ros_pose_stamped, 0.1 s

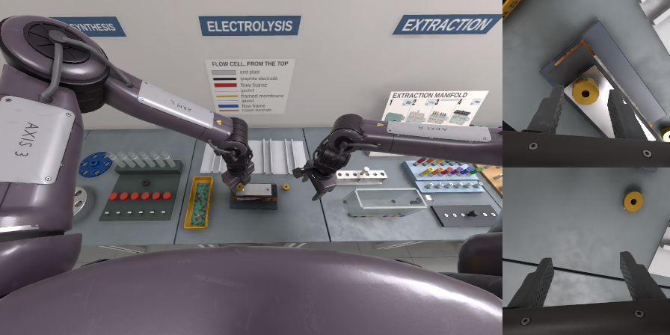R 398 -223 970, 0 0 -100, 96 29 0, 70. L 418 43 957, 0 0 -100, 70 -71 0, 46. Base. Head 0 57. Camera 126 -2 1545, 54 0 -84, 0 -100 0
right_pose: {position: {x: 0.3982, y: -0.2230, z: 0.9705}, orientation: {x: -0.595, y: -0.804, z: 0.000, w: 0.002}}
right_gripper: {position: 0.0702}
left_pose: {position: {x: 0.4178, y: 0.0428, z: 0.9572}, orientation: {x: -0.925, y: -0.380, z: -0.001, w: 0.002}}
left_gripper: {position: 0.0463}
base: {forward: 0.0000, left: 0.0000, turn_left: 0.000}
head: {pan: 0.001, tilt: 0.999}

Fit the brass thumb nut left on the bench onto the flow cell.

right_pose: {position: {x: 0.4066, y: -0.2140, z: 0.9705}, orientation: {x: -0.451, y: -0.892, z: -0.002, w: -0.001}}
left_pose: {position: {x: 0.4169, y: 0.0510, z: 0.9730}, orientation: {x: -0.922, y: -0.388, z: 0.000, w: 0.003}}
base: {forward: -0.0001, left: 0.0001, turn_left: 0.000}
head: {pan: 0.002, tilt: 0.997}
